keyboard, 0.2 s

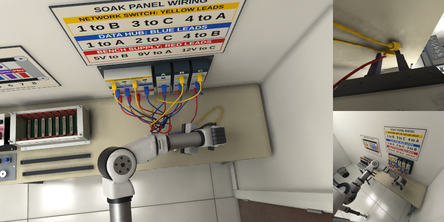R 27 1170 179, -64 77 4, -6 0 -100, 36. Base. Camera 1189, 0 97 25, 100 0 0

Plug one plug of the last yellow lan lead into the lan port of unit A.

> x36
